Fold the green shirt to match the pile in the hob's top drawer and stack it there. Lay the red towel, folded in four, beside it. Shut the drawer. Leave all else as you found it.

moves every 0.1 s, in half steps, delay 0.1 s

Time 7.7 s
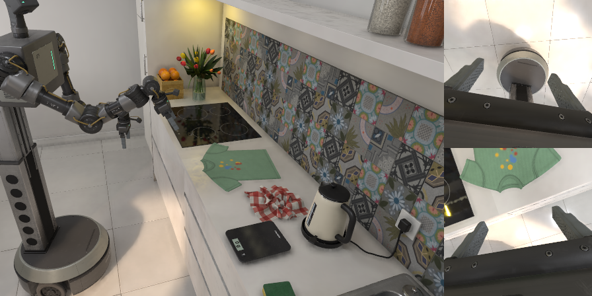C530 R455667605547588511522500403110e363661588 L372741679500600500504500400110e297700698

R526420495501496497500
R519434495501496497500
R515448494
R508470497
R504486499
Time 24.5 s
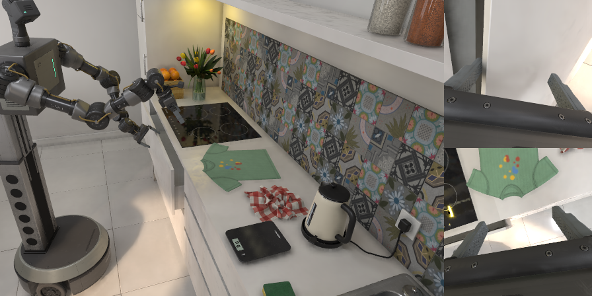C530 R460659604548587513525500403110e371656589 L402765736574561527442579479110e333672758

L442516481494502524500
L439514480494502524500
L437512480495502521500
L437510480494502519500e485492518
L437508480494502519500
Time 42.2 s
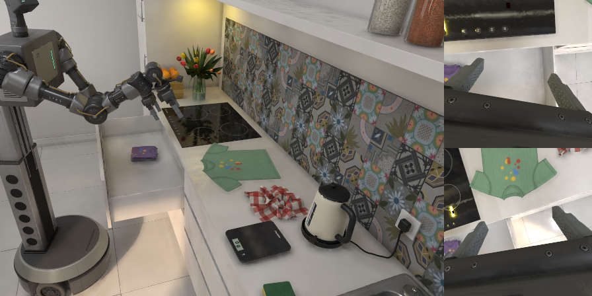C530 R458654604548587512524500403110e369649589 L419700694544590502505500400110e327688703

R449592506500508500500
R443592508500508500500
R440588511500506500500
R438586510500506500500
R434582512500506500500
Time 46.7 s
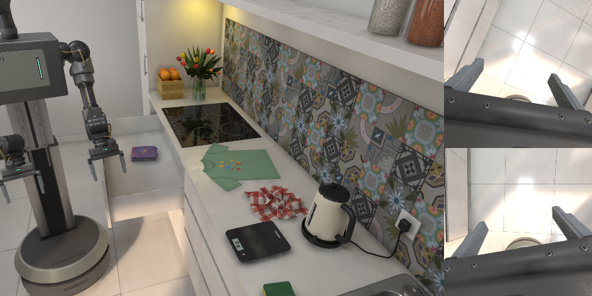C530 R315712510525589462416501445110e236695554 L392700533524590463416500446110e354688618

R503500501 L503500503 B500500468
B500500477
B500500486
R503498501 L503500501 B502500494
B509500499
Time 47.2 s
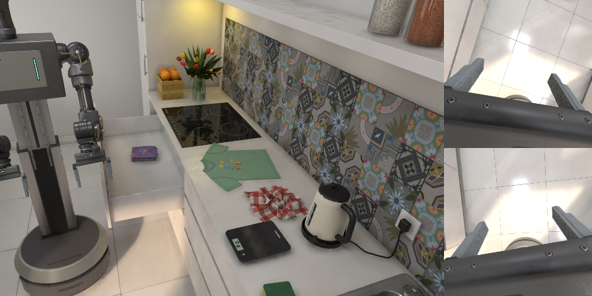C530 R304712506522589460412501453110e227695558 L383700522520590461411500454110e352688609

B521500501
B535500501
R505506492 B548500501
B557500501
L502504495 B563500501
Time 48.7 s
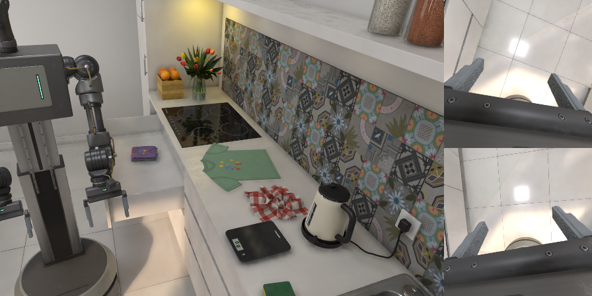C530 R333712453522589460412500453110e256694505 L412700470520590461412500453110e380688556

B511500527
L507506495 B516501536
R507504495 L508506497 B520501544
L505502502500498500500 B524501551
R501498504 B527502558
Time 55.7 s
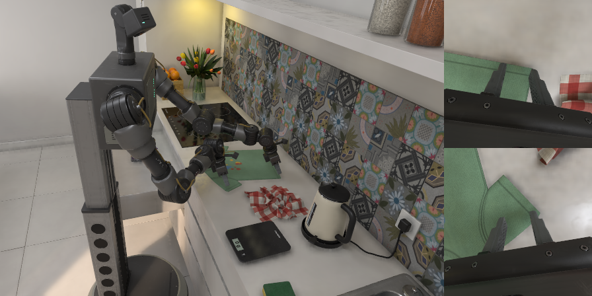C530 R518731577534594505514500401040e464691507 L586731608542591506513500401040e487669615

R502512499 L500512500
R503518501 L498516501
R503520501 L496518501
R503520501 L496518501499500498500
R503516501 L498514501
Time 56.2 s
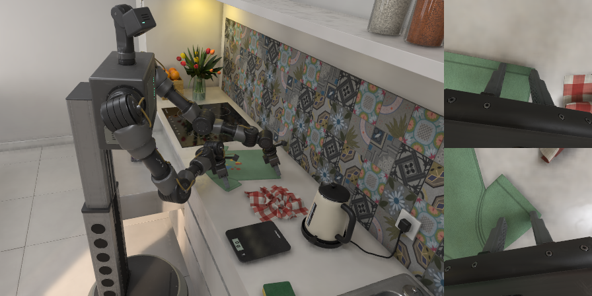C530 R519734578534594505514500401040e464691507 L586734608542591506513500401040e487669615

hold
L500502500
hold
L500500500
hold
R500502500 L500502500
R500504500 L500506500
R500506500 L500510500
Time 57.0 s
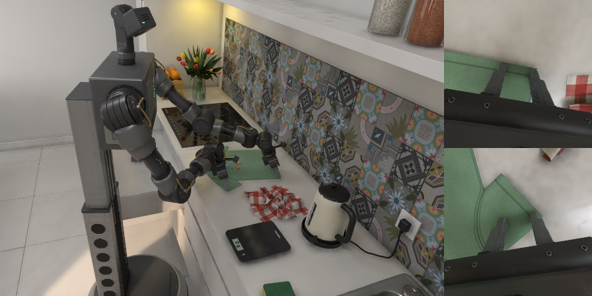C530 R519736578534594505514500401040e464691507 L586736608542590505513500401040e487669615

R498506501 L500512500
R498506501 L500514500
R500508500 L500516500
L500518500
R502508499501500502500 L500518500499500503500
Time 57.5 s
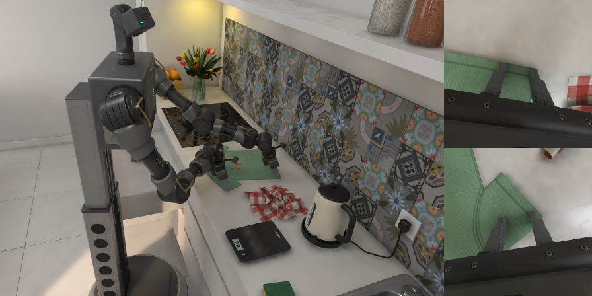C530 R519737578534594505514500401039e464691507 L586737608543590506513500401040e488668615

R502508499501500502493 L500516500499500503494
hold
L500514500
R504508499
hold
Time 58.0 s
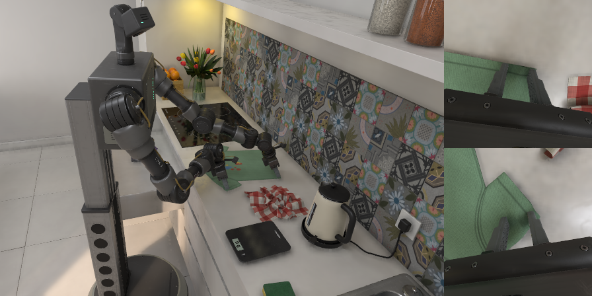C530 R519737578534594506514501401033e464691507 L586737608543590506513500401034e488668614

L498512501
R504506499498500501496 L498512501499500503494
L500514500
hold
R502508499
R504508499500500500494 L498514501498500501495
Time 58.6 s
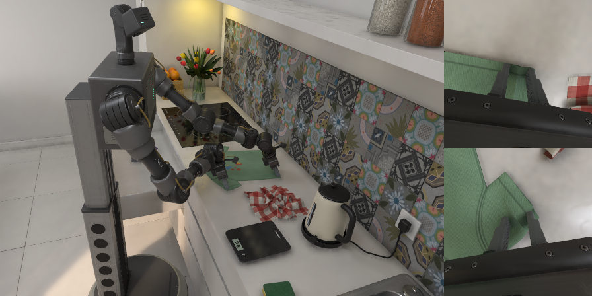C530 R519737578534594505515500401029e464691507 L586737608543590506513500401028e488668614

hold
hold
hold
R501508497499500503495 L498514501501500502495
hold
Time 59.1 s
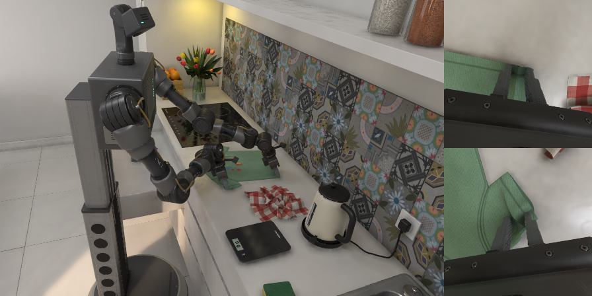C530 R519737578534594506515501401023e464691507 L586737608543590505513499401024e488668615

hold
hold
R501508497498500501495 L498514501499500503494
hold
hold
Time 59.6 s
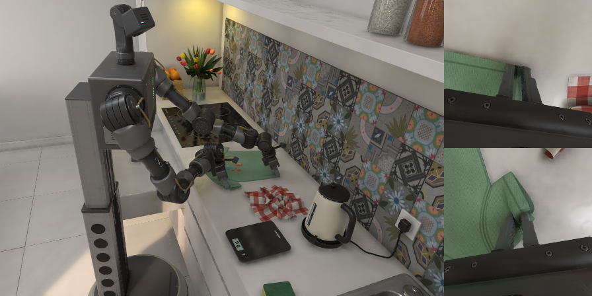C530 R519737578534594506515501401013e463691507 L586737608543590506513500401014e488668615

hold
R503508497498500501495 L497516499499500503496
hold
L497514499
hold
R502508499501500502497 L498514501501502502496
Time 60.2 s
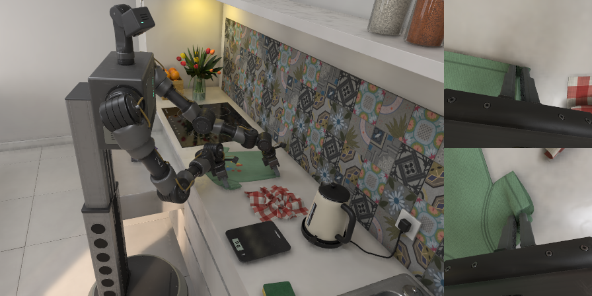C530 R519737578534594505515500401008e464691507 L586737608543590505513500401010e488668615

hold
R502506499498500501504 L498516501
R502508499498500501500
R502508499498500501495
L498514501
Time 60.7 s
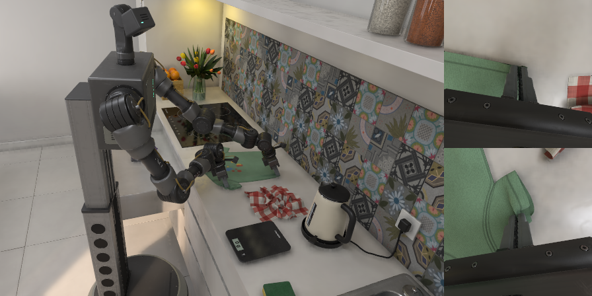C530 R519737578534594505515500401003e464691507 L586737608543590506512500401005e488668615

hold
hold
hold
hold
L498516501
hold
L498514501
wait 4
L498516501
hold
L498514501
hold
hold
hold
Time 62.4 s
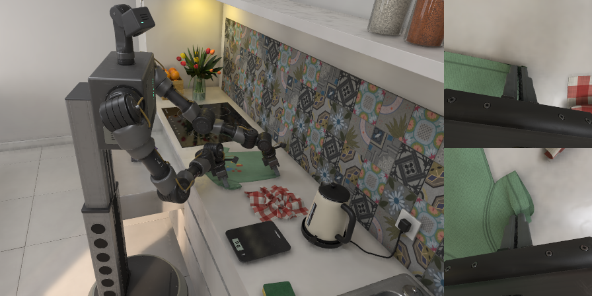C530 R519737578534594505515500401002e464691507 L586737608543590505512500401005e488668615

hold
L498516501
hold
L498514501
hold
hold
hold
hold
L498516501
hold
hold
L498514501
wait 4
L498516501
hold
hold
L498514501
hold
hold
L498516501
hold
hold
L498514501
hold
hold
L498516501
hold
hold
L498514501
hold
hold
hold
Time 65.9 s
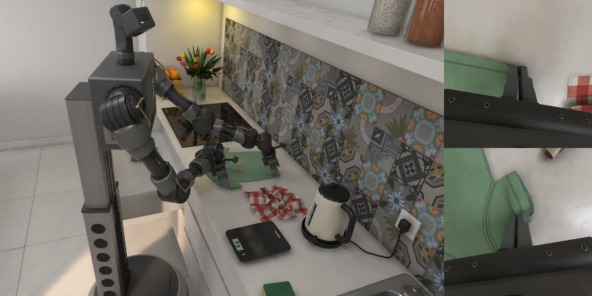C530 R519737578534594505515500401002e464691507 L586737608543590505512500401005e488668615

R501494504500500496500 L498506494498498501500
R500478511501500491500 L498496490497496499500
R500456517503498484500 L499482485499494496500
R498440518504496482500 L501466485498494494500
R497432510501494480500 L501456491497492492500
R503430501500490483500 L500456500495490491500
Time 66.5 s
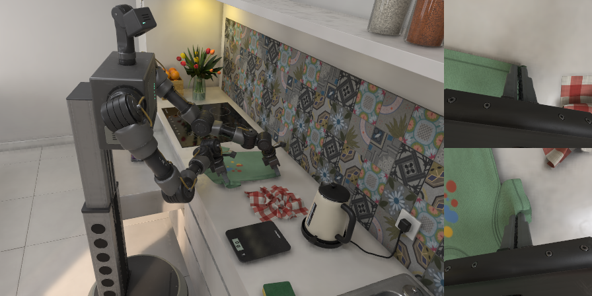C530 R519730581542590507516500401002e468690504 L586734606545589506516499401004e485671614

R508430497496488484500 L500458506493488492500
R511430494497488486500 L500458511493488492500
R512428491496488484500 L501458515493488494500
R511428490498488484500 L500458517495488493500
R511428490498488484500 L499454515495488491500
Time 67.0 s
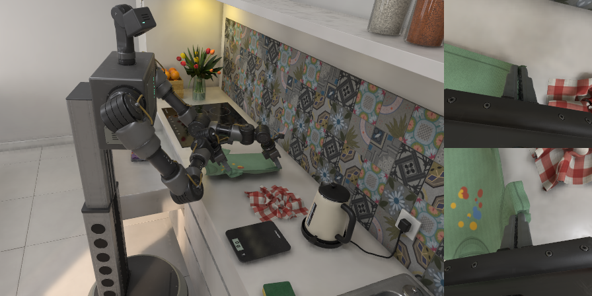C530 R520712580554584510525496403002e477685500 L586723607550586506524492403004e482675615

R515430488498488484500 L499456515495486491500
R517432487494486485500 L499456515493484492500
R517434487493484486500 L501454515490484491500
R520436484488482485500 L501456515488482490500
R523438481488480485500 L501454515486480490500
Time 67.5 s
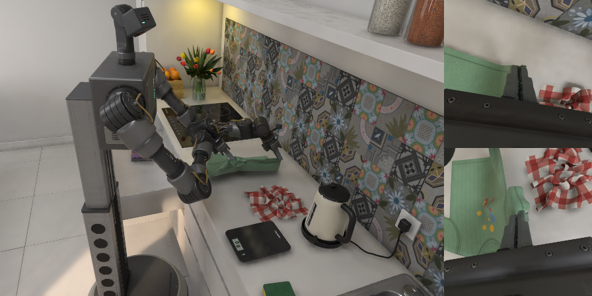C530 R524695577563576515535489407002e484681496 L586712611555583507535485408004e479677617

R528436477486480484500 L501454515486478490500
R530438476486480486500 L501452515486478490500
R530442478486480486500 L501456515486478490500
R527452480489484487500 L501462515486480492500
R523462483491488488500 L502470512491486493500
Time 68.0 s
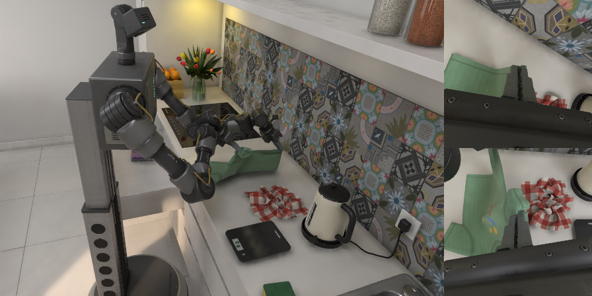C530 R530680572569570518548475416002e486679494 L586701615560579507549471418004e479677617

R519472487493490492500 L501476508493490494500
R510486492 L500486504497494497500
R503494497
hold
hold
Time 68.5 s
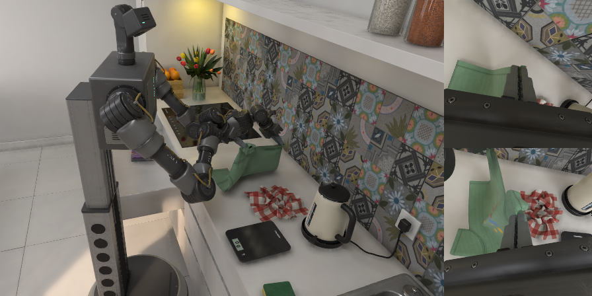C530 R534674569571567519552468421002e487678493 L586696616563577508554464424004e479677617

hold
hold
hold
L500500500
hold
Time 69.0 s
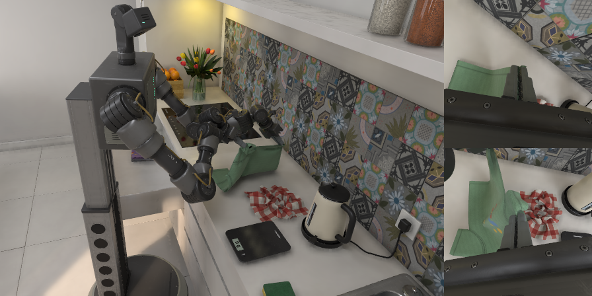C530 R534674569571567519552468421002e487678493 L586696616563577508554464424004e479677617

B500500504
B500500515
B500500532
R498500505 L498500505 B500500549
B500500561
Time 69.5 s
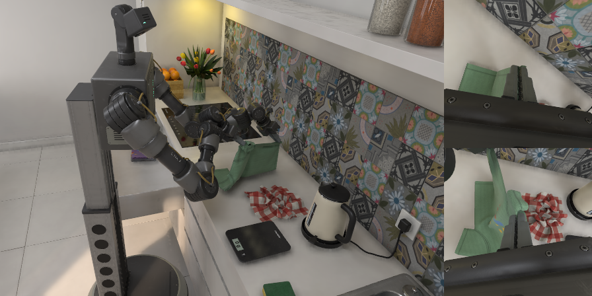C530 R533675576570567524557468424002e490678496 L582696626562577512558465427004e476677620

L497500510 B500500569
R499498503 B500500573
B500500572
B500500564
B500500554
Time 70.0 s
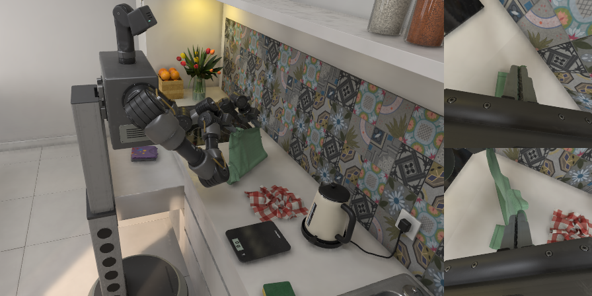C530 R523674608562567540573468440002e501678519 L559696669557577526574464443004e458677636

L501500497 B500500540
B500500523
R500500496 L502500495
R502500493 L504498494
hold
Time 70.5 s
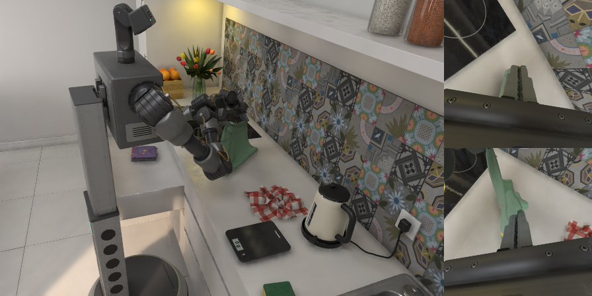C530 R516674620558567546579468448002e504678531 L546696684555577532579464451004e448677642

L501500497
hold
R499500503
hold
hold
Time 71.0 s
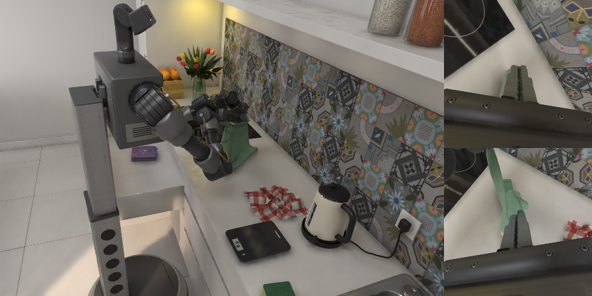C530 R517675619558567546579468448002e504678531 L547696683555577532579464451004e448677642

hold
hold
hold
hold
hold
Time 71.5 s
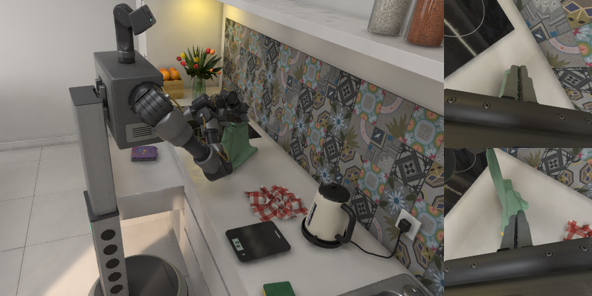C530 R517675619558567546579468448002e504678531 L547696683555577532579464451004e448677641

hold
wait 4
R508488497499498496500 L500488500497498499500
R518476491499494492500 L501474502496494495500
R531460486499490485500 L503456501493490492500
R537452484498490484500 L503450501492488490500
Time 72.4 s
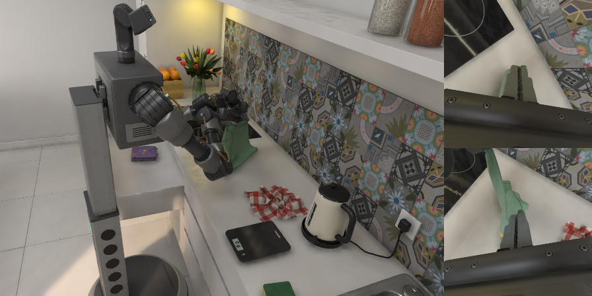C530 R518672619559566546579466449002e505678530 L547694683555577532580463453004e448677642

R542446487497488480500 L504444500490486489500
R545446488497488480500 L503446501491486486500
R545448488499488479500 L503448501490486489500
R545448488499488479500 L503448501490488489500
R545450490497488480500 L503448501490488489500
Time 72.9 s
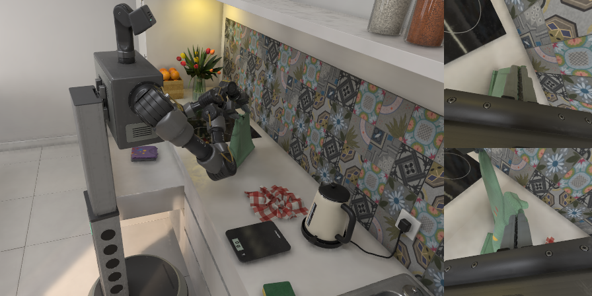C530 R528661616563558551577453458002e508676528 L547681683559574532580452465004e451674643

R547450489497488480500 L500450500490486489500
R547452489493490481500 L500452500490486489500
R547452489489492483500 L500452500490486489500
R550454490486492484500 L499454496487486488500
R550456492484492485500 L499454496487486488500
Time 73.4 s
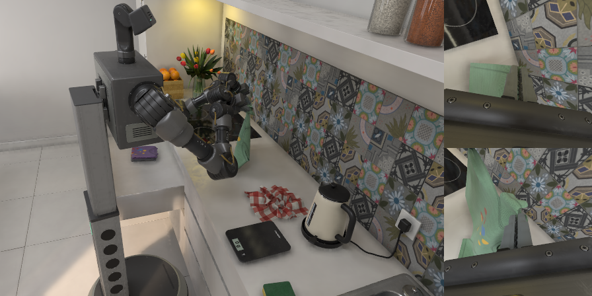C530 R540649613567550555572439467002e509675528 L548669683562572532578442478004e454671645

R552456491483492483500 L498454494487484488500
R553454493483494483500 L499456492486484490500
R554456495483492483500 L501458491486486490500
R556458496481492484500 L501458491488486490500
R555462499481492484500 L501464491487486488500
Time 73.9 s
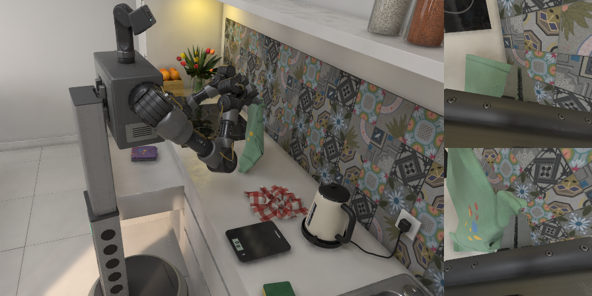C530 R553638612570549552565426482002e509673535 L548658682565569532574433495004e456667648

R554464501483494483500 L502464493487486488500
R555468505482494485500 L504470494486486490500
R556472507483494487500 L508472497486488492500
R553478510481494490500 L513478501487490494500
R547482512483496494500 L514484503490490495500
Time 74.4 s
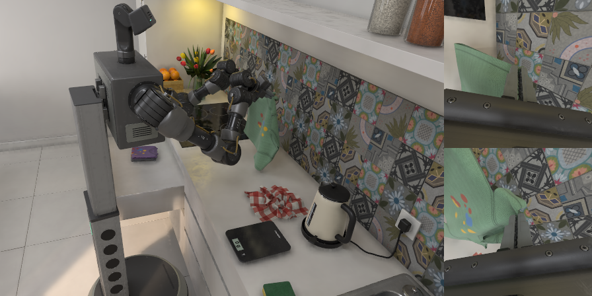C530 R566630612573548549556417498002e512666541 L548650680567567532568427511004e459662650

R540486511485498495500 L515488505492492496500
R529492509490498495500 L512490504494494496500
R515496505
hold
L498498501500500500500
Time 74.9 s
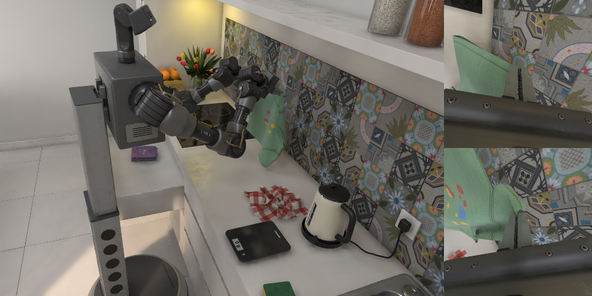C530 R575628615574550546553415508002e516659543 L552648681567567531564426520004e462659649

hold
hold
hold
hold
hold
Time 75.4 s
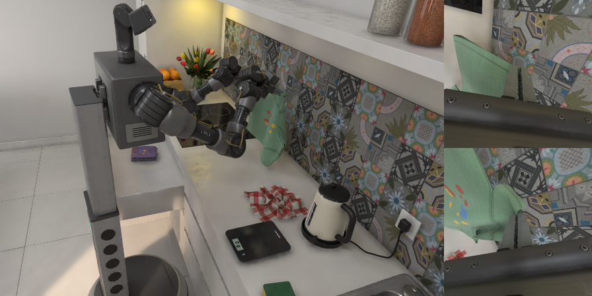C530 R575627615574550546552415508002e516659543 L551647681567567531564426520004e462659649

hold
hold
hold
hold
hold
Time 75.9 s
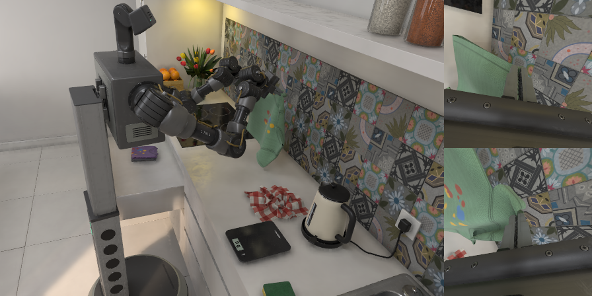C530 R575627615574550546552415508002e516659543 L551647681567567531564426520004e462659649

hold
hold
hold
hold
hold
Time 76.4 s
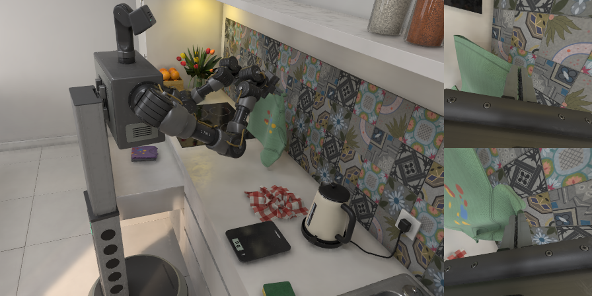C530 R575627615574550546552415508002e516659543 L551647681567567531564426520004e462659649

hold
hold
hold
hold
hold
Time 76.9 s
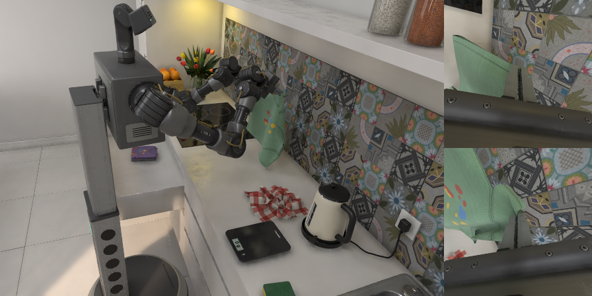C530 R575627615574550546552415508002e516659543 L551647681567567531564426520004e462659649

hold
hold
hold
hold
hold
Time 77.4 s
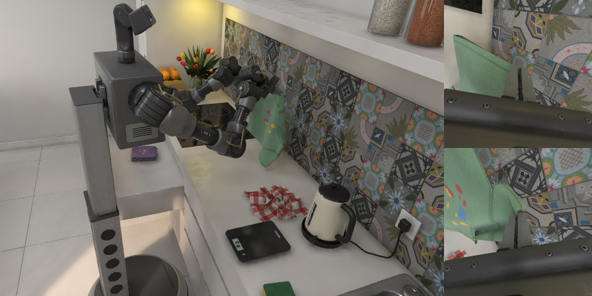C530 R575627615574550546552415508002e516659543 L551647681567567531564426520004e462659649

hold
hold
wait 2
R495508498 L495510498
R489520498 L490522495
R481534494 L480536492
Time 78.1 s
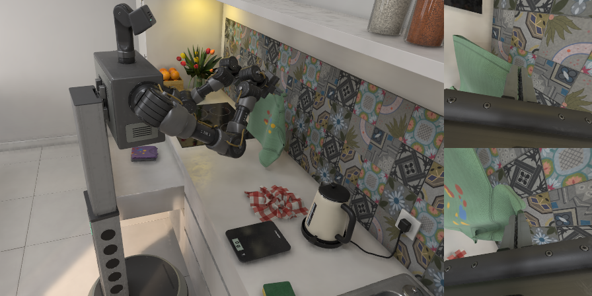C530 R575628615574550546552415508002e516660543 L551648681567567531564426520004e462659649

R476542492498500501500 L476542492
R471544491 L471546491
R471542490500500500500 L471544490499500498500
R469540490501500497500 L468540488
R465540487503500497500 L465538487501500497500
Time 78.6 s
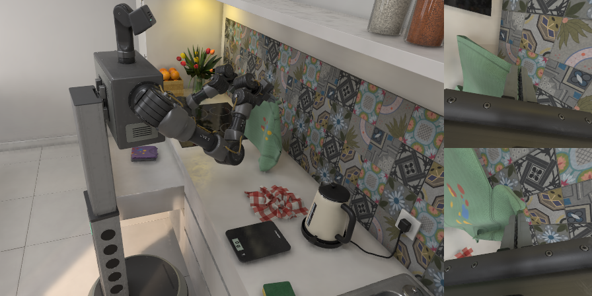C530 R569637613574550546552415508002e515666536 L546658679568567531564426520004e455668647

R463538486502500495500 L463538486
R461534487 L463536486501500497500
R461532487501500497500 L461534487
R459534487501500497500 L458534486501500497500
R458534486503500497500 L458534486501500497500
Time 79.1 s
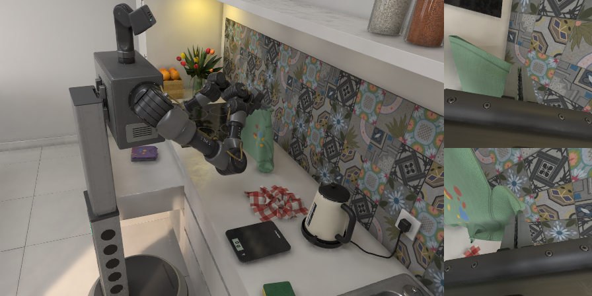C530 R560646610575547546550414506002e517669524 L537666676569565532562424519004e445678646

R458534486503498497500 L460534483501500497500
R458534484501498497500 L458534486
R458532484501500497500 L457534486501500497500
R457532486501500497500 L458534486
R457534488501500497500 L458534486501500497500
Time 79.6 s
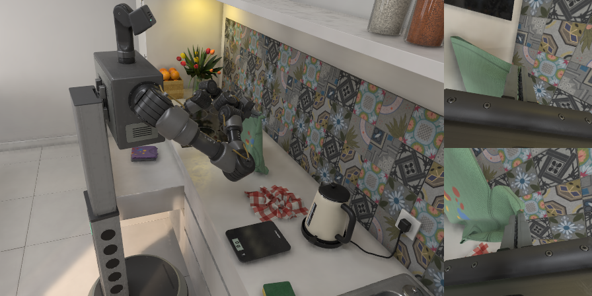C530 R550654606577544547547412504002e524663512 L527675672570563532561423518004e433686646

R459536487501498497500 L459534487
R461536487 L460536485
R460538485e516474496 L460538485
R460538485499500503500e507490502 L460538485499500503500
R460538485497500503500e501498504 L461538487
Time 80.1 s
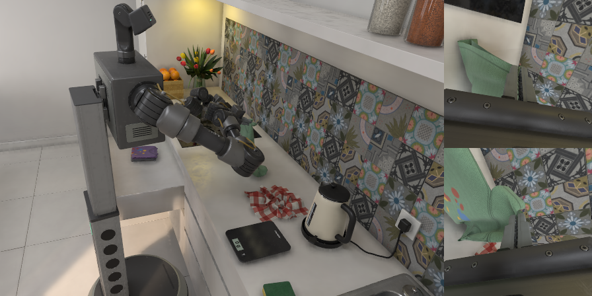C530 R540663603577541548545411504002e531654508 L517683669571562533560422518004e422692642

R461538487497500503500 L462538489497500503500
R461538487497500503500 L461540487497500503500
R461538487497500503500 L460538485500500504500
R460540485498500505500 L460538485500498504500
R459540487498500505500 L461538487500498504500
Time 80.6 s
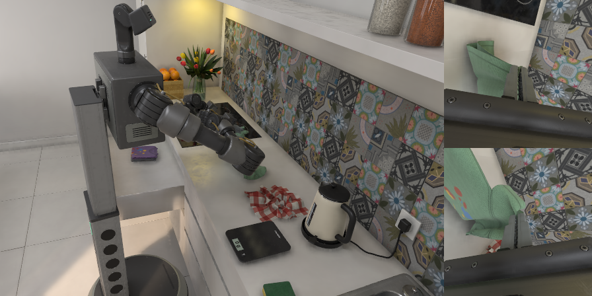C530 R531672599576544547548412505002e531654509 L508693665570565531562424519004e411697635

R462538489 L462540489497500503500e457516430
R461540487497500503500 L461540487497500503500e460518402
R462538484497500503500 L460540485497500503500e460512402
R461540482 L462538484500500504500e458506426
R461540487497500503500 L461540487e457502430
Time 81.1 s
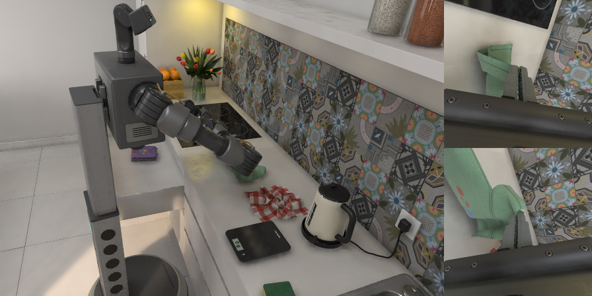C530 R522681596575547547550414507002e529657511 L498702662567567531564426521004e401700622

R462540489495500504500 L462540489499500503500e457500441
R462542489494500507500 L462542489498500505500e461500457
R463540486495502508500 L463542486496500508500e465498475
R463542486493500511500 L463542486495500510500e468498484
R463542486493500511500 L463542486494500513500e471498491
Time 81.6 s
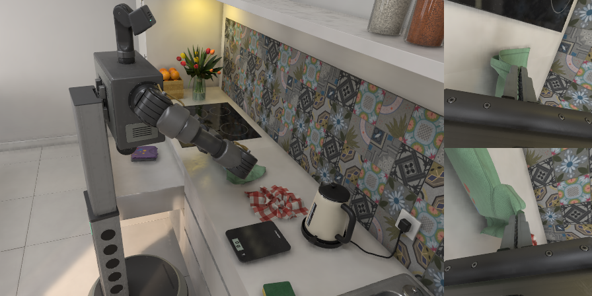C530 R512691593573552545554416509002e525662513 L489712659564571529568430522004e391701609

R465540487493500511500 L464540488494500513500
R468536488493500511500 L468536488494500513500
R474530493495500508500 L474530493495500510500
R481520494496500506500 L483520494
R490510497 L490512497
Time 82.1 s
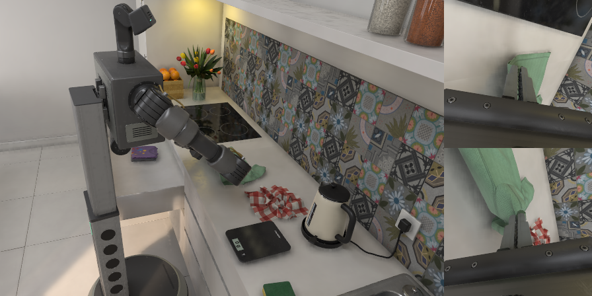C530 R504701590568560542561422513002e520668512 L481721656557578526574438524004e385700608

R497504497499500503500 L497504497499500503500
hold
L501500502500500500500
hold
hold
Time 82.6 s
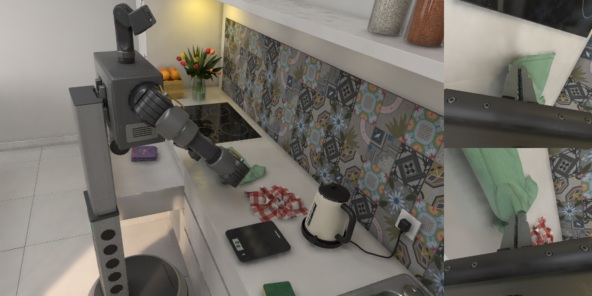C530 R503702589567562541562423514002e519670511 L480722655556579526575439525004e384700608

hold
hold
hold
hold
hold
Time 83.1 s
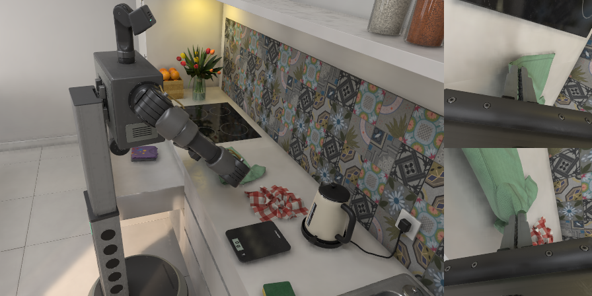C530 R503702589567562541562423514002e519669512 L480722655556579526575439525004e384700607

R500502500
R498510501497500503500 L500504500496500508500
R498518501495500508500 L497512499493500515500e507508593
R500530500492500514500 L496522500489500523500e514500646
R503536501491498516500 L493528498487500528500e523490654
